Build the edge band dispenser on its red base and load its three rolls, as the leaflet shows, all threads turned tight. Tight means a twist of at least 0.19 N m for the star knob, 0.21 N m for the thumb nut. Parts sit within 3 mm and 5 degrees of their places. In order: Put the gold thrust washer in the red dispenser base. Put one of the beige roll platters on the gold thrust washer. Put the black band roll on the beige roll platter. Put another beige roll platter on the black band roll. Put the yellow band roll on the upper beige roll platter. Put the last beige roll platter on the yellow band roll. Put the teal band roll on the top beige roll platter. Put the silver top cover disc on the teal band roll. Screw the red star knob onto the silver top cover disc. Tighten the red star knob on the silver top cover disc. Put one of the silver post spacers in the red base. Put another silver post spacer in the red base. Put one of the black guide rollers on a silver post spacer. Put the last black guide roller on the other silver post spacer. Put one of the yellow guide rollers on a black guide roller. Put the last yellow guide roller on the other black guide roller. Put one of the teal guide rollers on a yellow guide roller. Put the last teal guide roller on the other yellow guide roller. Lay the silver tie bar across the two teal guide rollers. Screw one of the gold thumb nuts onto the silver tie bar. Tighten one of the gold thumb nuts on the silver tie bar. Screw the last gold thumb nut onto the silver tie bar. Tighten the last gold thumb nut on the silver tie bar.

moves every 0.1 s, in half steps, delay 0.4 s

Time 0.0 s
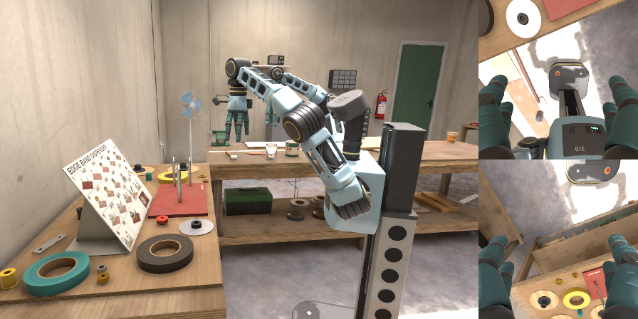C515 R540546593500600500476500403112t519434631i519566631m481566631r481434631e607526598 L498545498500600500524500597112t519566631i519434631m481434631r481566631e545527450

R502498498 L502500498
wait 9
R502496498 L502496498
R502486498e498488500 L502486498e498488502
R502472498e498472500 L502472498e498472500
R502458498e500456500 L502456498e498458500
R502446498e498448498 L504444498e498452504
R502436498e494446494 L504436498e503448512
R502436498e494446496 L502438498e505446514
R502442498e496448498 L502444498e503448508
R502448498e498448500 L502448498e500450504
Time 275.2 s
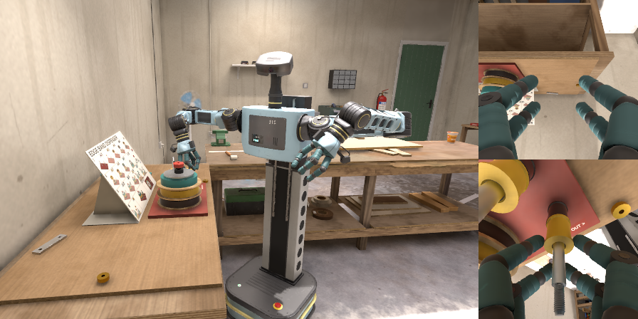C515 R446598566531593483549500587038t519474631i519527631m481513628r481487628e432547652 L547564457434575492512500401046t519531631i519469631m481469631r481531631e642536509

hold
hold
Rr500499500
hold
R502496502
R502480502
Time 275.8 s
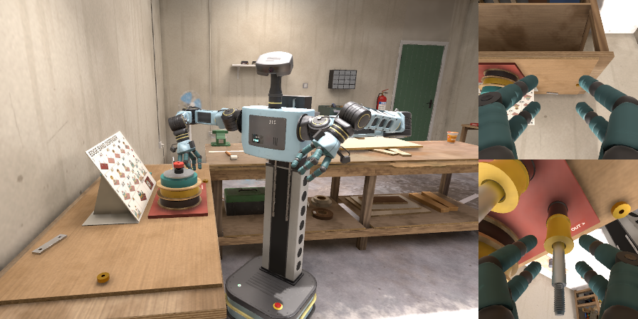C515 R446598566531593483549500587047t519468631i519531631m481530631r481470631e432547652 L547564457434575492512500401046t519531631i519469631m481469631r481531631e642536509

R500458502
R494430504
R487412511500504498500
R469402522498510494500
R450404535495516492500
R425412549493522490500
R408424560493528488500
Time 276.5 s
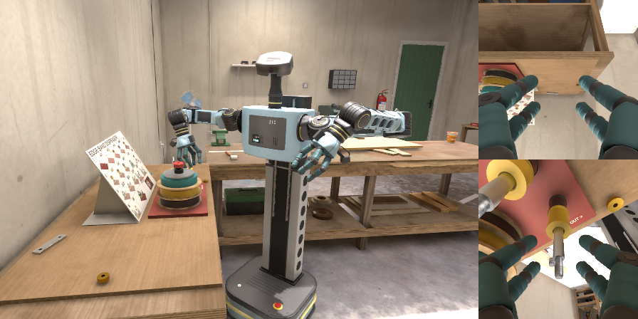C515 R445587566531593482549500587047t519468631i519531631m481531631r481469631e432546652 L547565457434575492512500401046t519531631i519469631m481469631r481531631e642536509

R394440567491532489500e533482540
R386456569489534489500e530488534
R380476572489536489500e526492528
R378494572489536489500e517496519
R376514568487538489500
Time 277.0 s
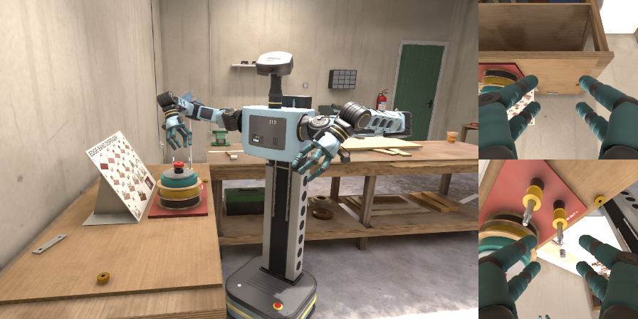C515 R429569576534590472564500577047t519468631i519531631m481531631r481469631e438541660 L548564457434574492512500401046t519531631i519469631m481469631r481531631e642536509

R380532562487538491500
R391550553488536493500
R409566544490532495500
R430588533490530497500
R446610526490530497500
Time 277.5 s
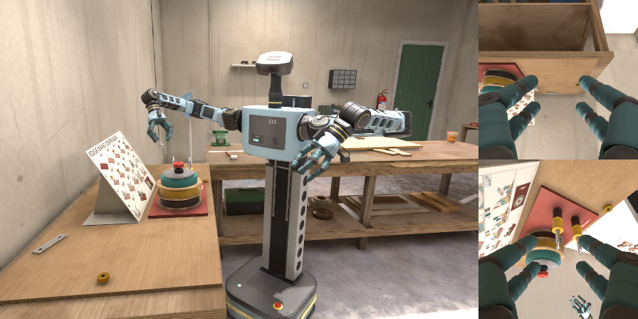C515 R402568591532583454582499557047t519468631i519531631m481531631r481469631e441540664 L547564457434574492512500401046t519531631i519469631m481469631r481531631e642536509

R465624518490528499500
R479626515490526499500
R491608511494520500500
R497584508496514500500
R500550504
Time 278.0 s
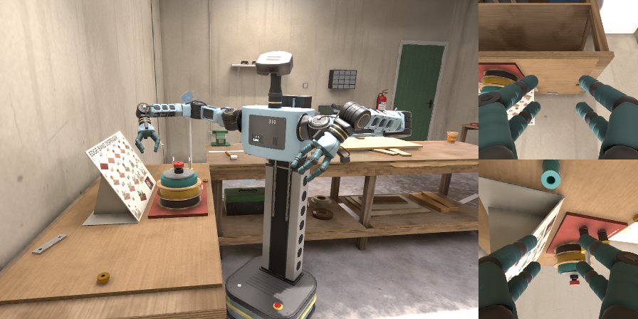C515 R386587597525576440593499537047t519468631i519531631m481531631r481469631e441540664 L547564457434575492512500401046t519531631i519469631m481469631r481531631e642536509

hold
hold
hold
hold
hold
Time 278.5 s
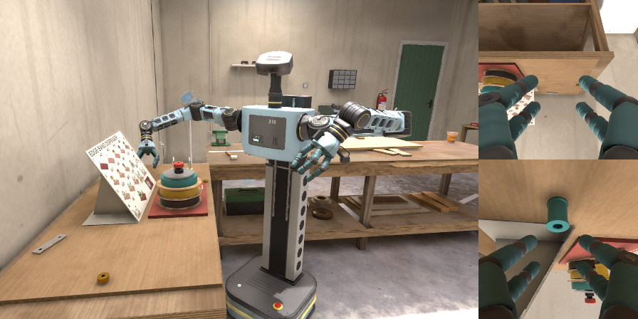C515 R384604598519574435596500528047t519468631i519531631m481531631r481469631e441541664 L547564457434575492512500401046t519531631i519469631m481469631r481531631e642536509

hold
R502498500
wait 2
R505516490
R509534481
R507544482
R505540490
R502526498
hold
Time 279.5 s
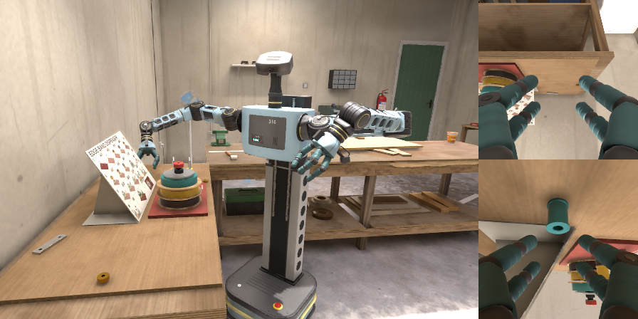C515 R385606597519574436596500528047t519468631i519531631m481531631r481469631e440542663 L547564457434575492512500401046t519531631i519469631m481469631r481531631e642536509

hold
hold
Rt500505500i500494500m500494500r500506500
Rt500511500i500488500m500488500r500512500
Rt500511500i500488500m500488500r500512500
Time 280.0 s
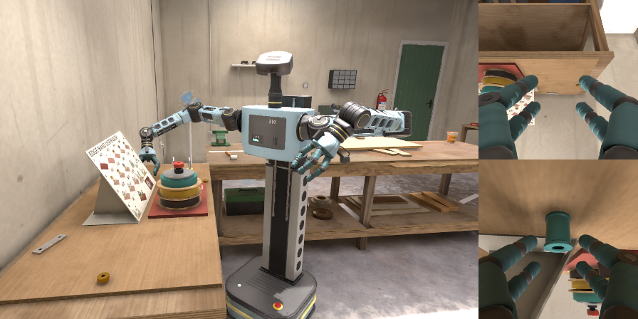C515 R385612595519574436596500528047t519468631i519531631m481531631r481469631e439543662 L547564457434575492512500401046t519531631i519469631m481469631r481531631e642536509

Rt500511500i500488500m500489500r500511500
Rt500502500i500496499m500496499r500504499
Rt500505498i500490496m500492497r500508497
Rt500510496i500482493m500486494r500514494
Rt500512496i500481493m500486494r500515494
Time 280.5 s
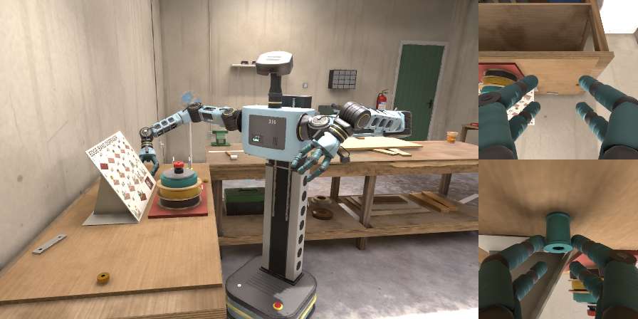C515 R385612595519574436596500528026t519479631i519521631m481519631r481481631e439543662 L547564457434575492512500401046t519531631i519469631m481469631r481531631e642536509

Rt500514496i500480493m500488495r500512495
hold
Rm500494498r500506498
hold
hold
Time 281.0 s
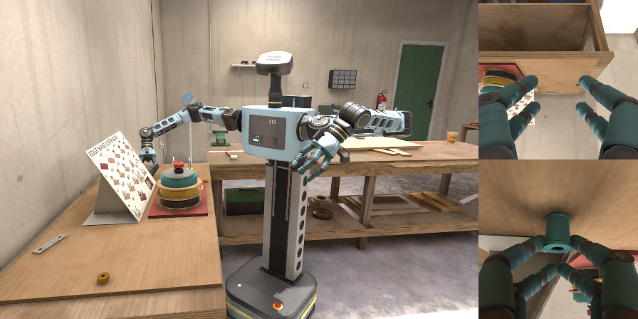C515 R385612595519574436596500528024t519480630i519519631m481506626r481494626e439543662 L547564457434575492512500401046t519531631i519469631m481469631r481531631e642536509

hold
R502496500
R502478500
R504460502
R515446509
R531442518500498500500e530486530
R556432530500490500500e547478541
R579424541500478500500
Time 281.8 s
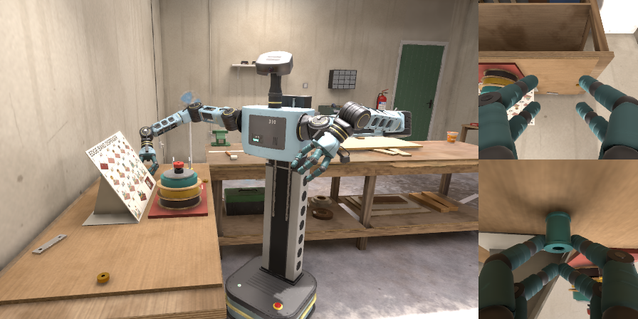C515 R385609595519574436596500528023t519480631i519520631m481506627r481494627e440542662 L547564457434575492512500401046t519531631i519469631m481469631r481531631e642536509

R597412540500462500500
R606406529500446498500
R607402507500434498500
R603402483500426498500
R599408457500424498500
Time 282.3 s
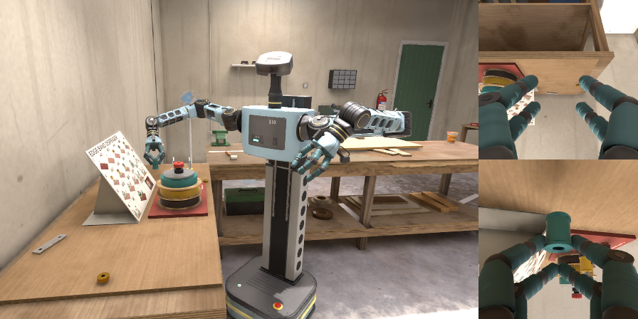C515 R398594601525575438592501538023t519480631i519520631m481506627r481494627e450537671 L547564457434575492512500401046t519531631i519469631m481469631r481531631e642536509

R596416436500424498500
R591430420500428498500
R586442408500434496500
R584456398498444496500
R581466395498456498500
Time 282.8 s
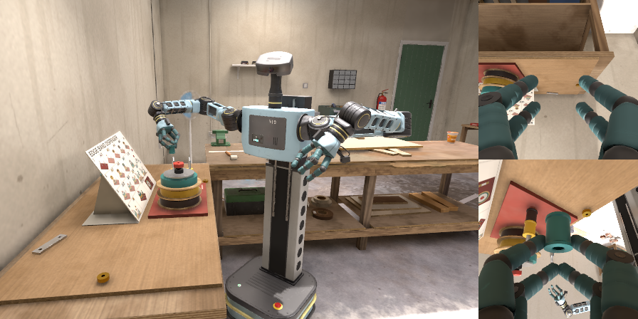C515 R421573597552575460561500579023t519480631i519520631m481506627r481494627e449536670 L547564457434575492513500401046t519531631i519469631m481469631r481531631e642536509

R576484403498472498500
R565500418
R546518443
R526530468
R511526487
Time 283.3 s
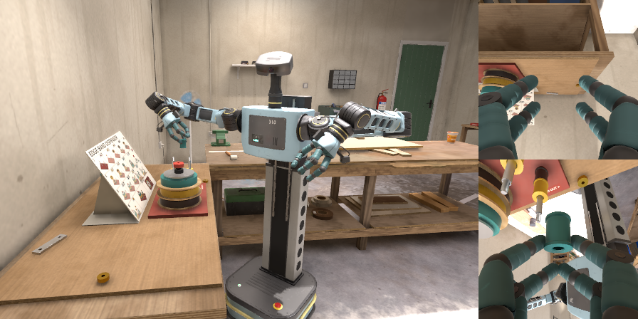C515 R439564575564575484525499597023t519480631i519520631m481506627r481494627e432545652 L547565457434575492513500401046t519531631i519469631m481469631r481531631e642536509

hold
hold
hold
hold
R500516502
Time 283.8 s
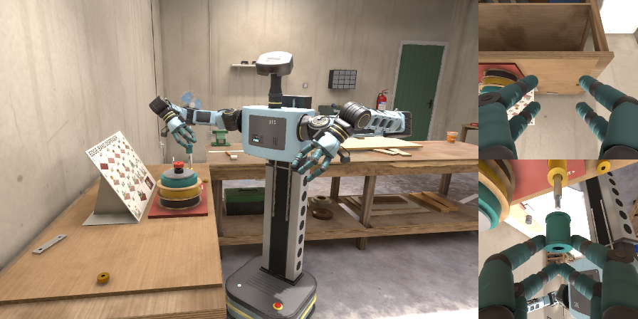C515 R445568567565574484524500597023t519480631i519520631m481506627r481494627e429548647 L547564457434575492512500401046t519531631i519469631m481469631r481531631e642536510

R500530502
R500542502
R500546502
R502556502
R502562502
R502560502
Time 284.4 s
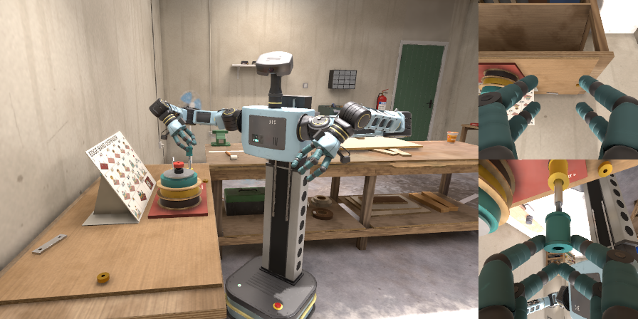C515 R445573567565574484524500597023t519480631i519520631m481506627r481494627e429548648 L547564457434575492512500401046t519531631i519469631m481469631r481531631e642536509

R500546502
R500528502
hold
hold
hold
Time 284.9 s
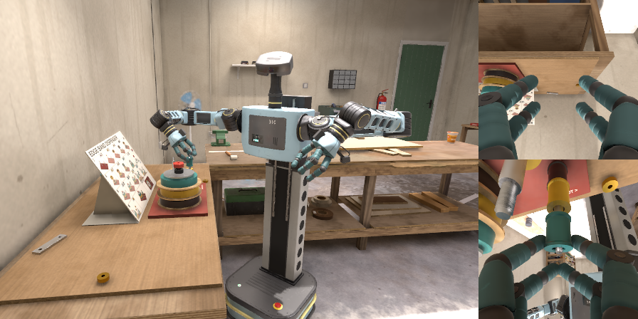C515 R445585567565574484524500597023t519481631i519520631m481506627r481494627e430549649 L547564457434575492512500401046t519531631i519469631m481469631r481531631e642536509

Rt500509497i500484495m500495498r500504498
Rt500503499i500494498m500498499r500501499
Rt500499500i500501500m500501500r500499500
Rt500497500i500503500m500503500r500497500
Rt500495500i500505500m500505500r500495500
Rt500487500i500512500m500518503r500482503
Rt500491500i500509499m500519503r500481503
Rt500495500i500505500m500517503r500483503
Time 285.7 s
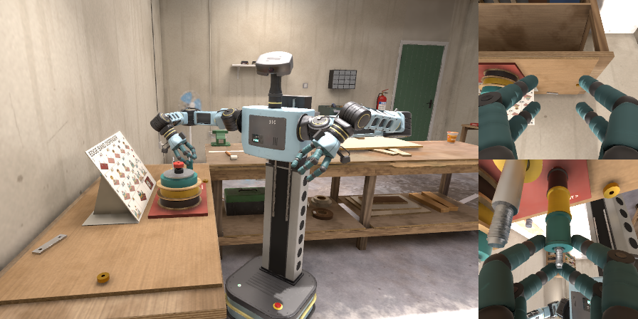C515 R445587567565574484524500597028t519478631i519522631m481508627r481492627e430549650 L547564457434575492512500401046t519531631i519469631m481469631r481531631e642536509

Rm500510502
Rm500506501r500494501
hold
hold
hold
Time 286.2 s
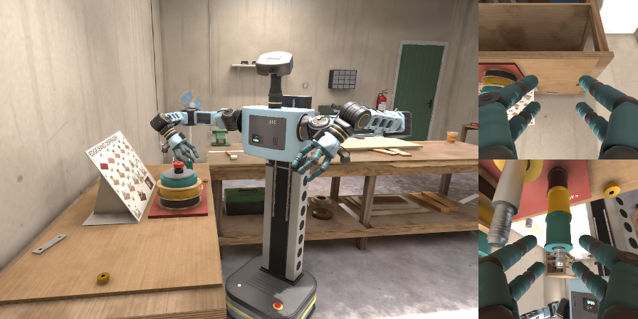C515 R445587567565574484524500597047t519468631i519531631m481528630r481472630e430549650 L547564457434575492512500401046t519531631i519469631m481469631r481531631e642536509

hold
R500496502
R488480505
R474460508500502500500
R451432515500508500500
R431414520500516500500
R408408528500530500500
R390416533500542500500
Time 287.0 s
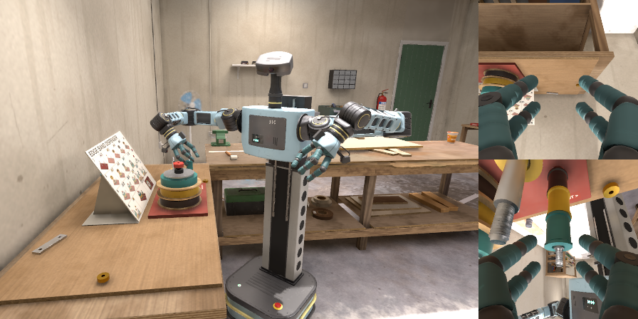C515 R444585567565574484524500597047t519468631i519531631m481531631r481469631e430548649 L547564457434575492512500401046t519531631i519469631m481469631r481531631e642536509

R376428540500554500500
R370438540500560500500
R366444541500566500500
R366446541500570500500
R366444539502574500500
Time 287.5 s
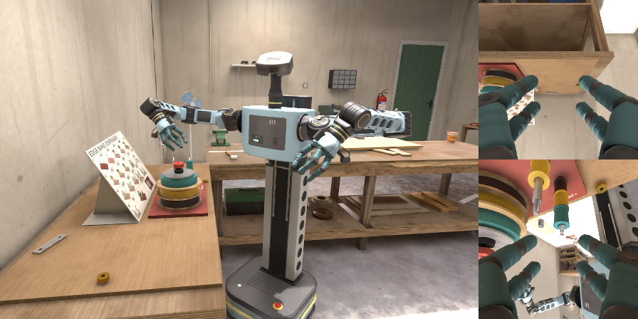C515 R425567572560574471543500590047t519468631i519531631m481531631r481469631e431546651 L547564457434574492512500401046t519531631i519469631m481469631r481531631e642536510

R366444537502578502500
R368444533502580502500
R366444531500584502500e484492467
R366446529500584502500e481486459 Le498494500
R363452527500584502500
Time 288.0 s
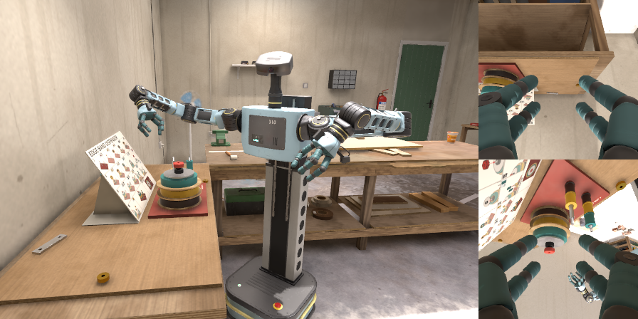C515 R395554581539574445582500557047t519468631i519531631m481531631r481469631e430545650 L547564457434574492512500401046t519531631i519469631m481469631r481531631e642536509

R367466525500582502500
R371484522500578502500
R385512517502572502500
R399540517502568502500
R417578513502570502500
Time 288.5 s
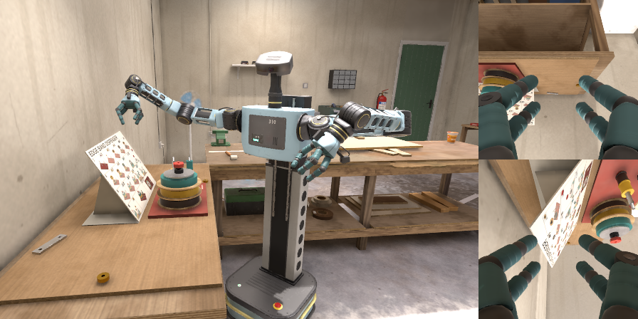C515 R364543587500574433600499499047t519468631i519531631m481531631r481469631e426542640 L547564457434575491512500401046t519531631i519469631m481469631r481531631e642535510

R429608513502574504500
R447630509500574504500
R464642506500572502500
R478648501500568502500
R488650499500562502500
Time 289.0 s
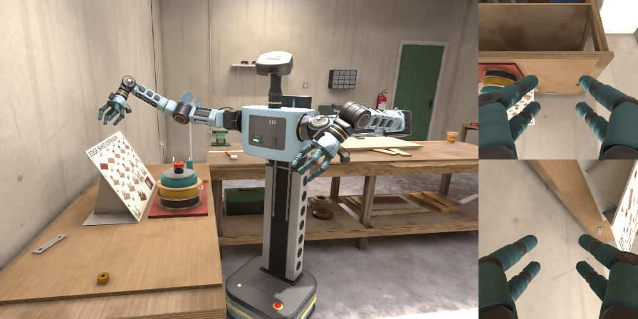C515 R340551591466575443585499448047t519468631i519531631m481531631r481469631e426544640 L547564457434575492512500401046t519531631i519469631m481469631r481531631e642535510

R494650498500556502500
R498644498500548502500
R502618500498536500500
R502588500500522500500
R504550500500510500500
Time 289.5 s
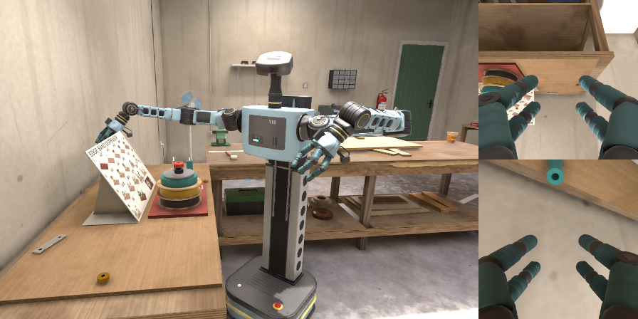C515 R332582592441575469547500412047t519468631i519531631m481531631r481469631e430549648 L547564457434575492512500401046t519531631i519469631m481469631r481531631e642535510

hold
hold
hold
hold
R490518499
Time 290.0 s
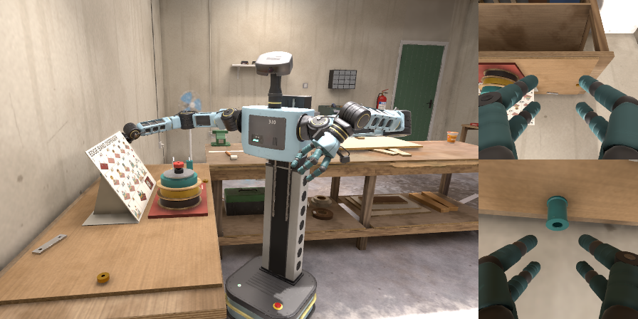C515 R331604592436574481528500404047t519468631i519531631m481531631r481469631e429553646 L547564457434575492512500401046t519531631i519469631m481469631r481531631e642535510

R480534495
R480544495
R488540499
R496526500
hold
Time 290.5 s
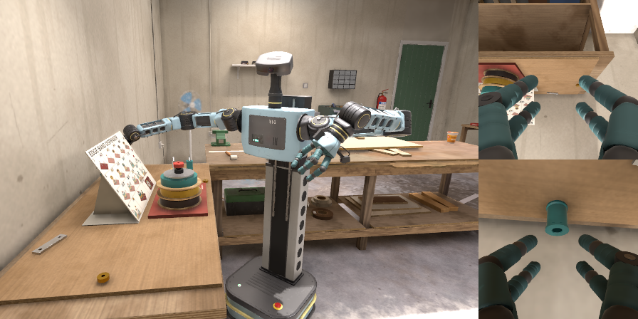C515 R330607592436574481528500404047t519468631i519531631m481531631r481469631e428554644 L547564457434575492512500401046t519531631i519469631m481469631r481531631e642535510

hold
hold
hold
Rt500512500i500488500m500488500r500512500
hold
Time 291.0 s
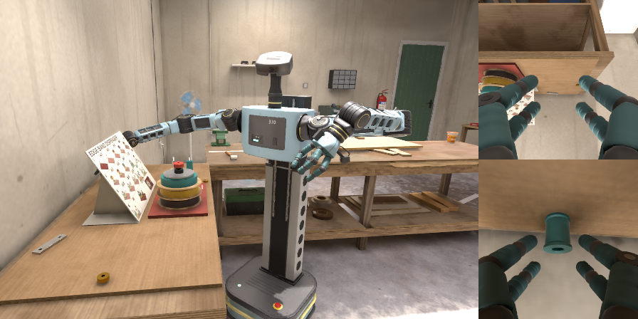C515 R328612591436574481528500404047t519468631i519531631m481531631r481469631e427557641 L547564457434575492512500401046t519531631i519469631m481469631r481531631e642535510

Rt500512500i500487500m500488500r500512500
Rt500502500i500496499m500497500r500503500
Rt500505498i500490496m500492497r500508497
Rt500510496i500483493m500486494r500514494
Rt500513495i500481492m500484493r500517493
Ri500482493m500489495r500512495
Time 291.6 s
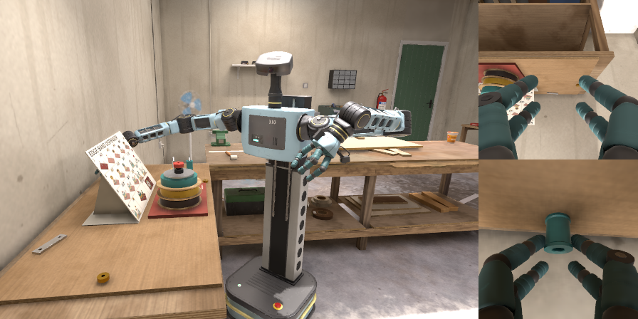C515 R328612591436574481528500404026t519479631i519521632m481519631r481481631e427557641 L547564457434575492512500401046t519531631i519469631m481469631r481531631e642535510

Rt500514496i500480493m500493498
Rt500513496
hold
hold
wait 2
R502486502
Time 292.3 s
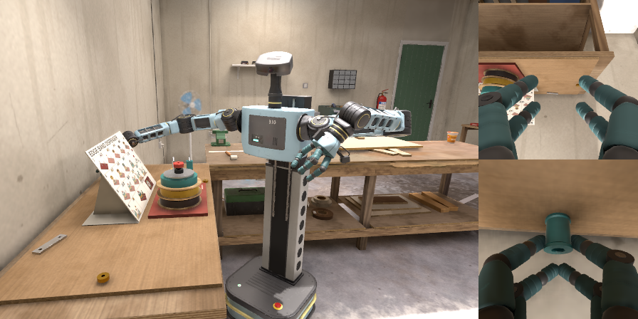C515 R328612591436574481528500404023t519481630i519520631m481506627r481494626e427557641 L547564457434575492512500401046t519531631i519469631m481469631r481531631e642535510

R502466502
R502434502500498500500
R504400502500492500500
R506372502500482500500
R510358501500470500500
R514354503500458500500
R520352503500450500500
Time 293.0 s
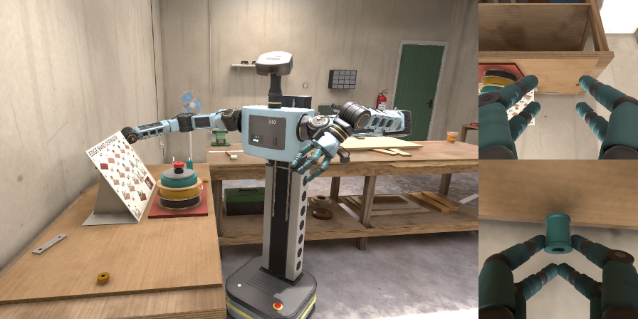C515 R328603591436574481529500404023t519481630i519520631m481506627r481494626e428554643 L547564457434575492512500401046t519531631i519469631m481469631r481531631e642535510

R530354502498444500500
R542358501498440500500e495474488 Le498500498
R556372500498438500500 Le500510496
R572390499498440500500
R590416498500440500500
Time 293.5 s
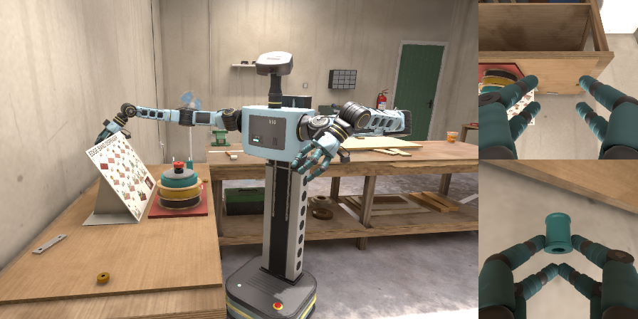C515 R331571591445575462557500418023t519481630i519520631m481506627r481494626e428548645 L547564457434575492512500401046t519531631i519469631m481469631r481531631e642535510

R608444495500438500500
R624470492500434500500
R636490489500430500500
R641502483500428498500
R645508477500428498500
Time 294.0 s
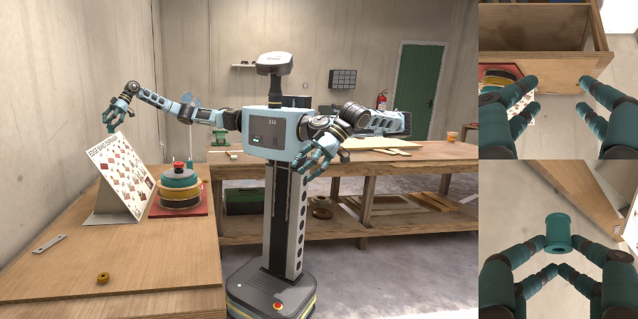C515 R348549590467574442587500451023t519481630i519520631m481506627r481494626e429544647 L547564457434575492513500401046t519531631i519469631m481469631r481531631e642536509

R642512467500428498500
R642516461500428496500
R637522453500430496500
R635530447500432496500
R630538441500436498500
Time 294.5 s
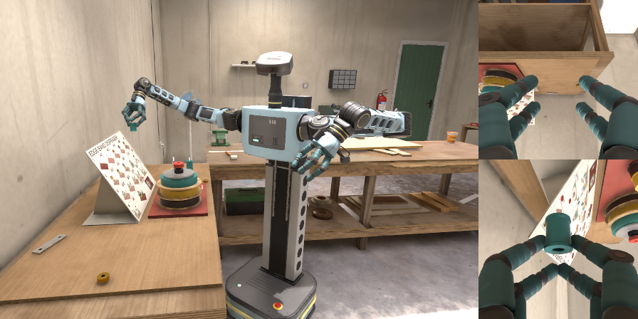C515 R379548586500575433600502502023t519481630i519520631m481506627r481494626e437542659 L547564457434575492512500401046t519531631i519469631m481469631r481531631e642537509

R626546438500440498500
R618552438500444498500
R610560441500452498500
R589560452500462498500
R560558468500474498500
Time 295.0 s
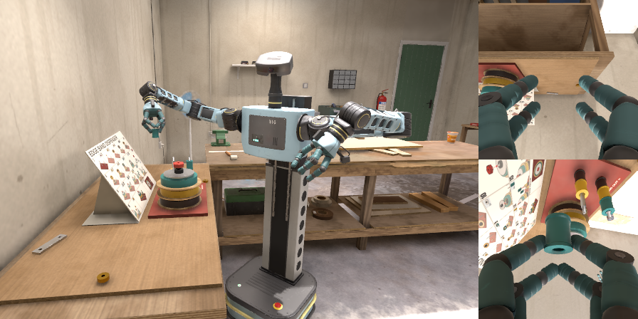C515 R409555573532575442587501550023t519481630i519520631m481506627r481494626e437541659 L547564457434575492512500401046t519531631i519469631m481469631r481531631e642537509

R533544482500484498500
R514526493
R506510500
hold
R502500502
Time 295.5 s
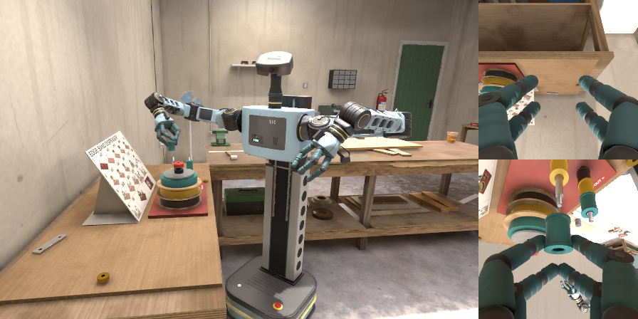C515 R426567564548574453570500571023t519481630i519520631m481506627r481494626e434543656 L547565457434575492512500401046t519531631i519469631m481469631r481531631e642537509

hold
R500508502
R500524502
R500536502
R500542502
R502550502
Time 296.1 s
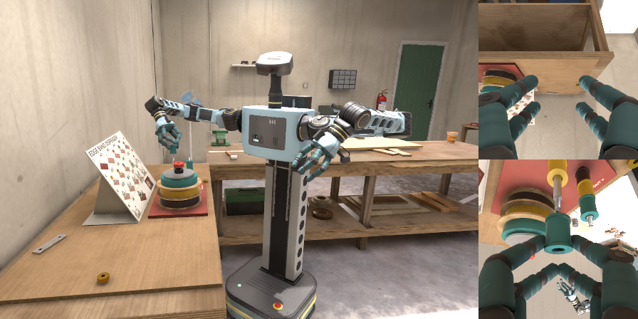C515 R427569564548574454569500572023t519481630i519520631m481506627r481494626e434543656 L547564457434575492512500401046t519531631i519469631m481469631r481531631e642537509

R502562502
R502564502
R502554502
R502536502
R502518502
